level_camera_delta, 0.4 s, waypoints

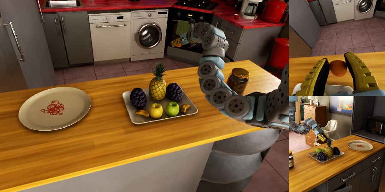R 205 448 1117, -41 57 72, 87 0 49, 38. Base. Camera 738, 2 60 80, 100 -4 0

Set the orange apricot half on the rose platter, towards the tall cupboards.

R500500500500500500496 B558523626
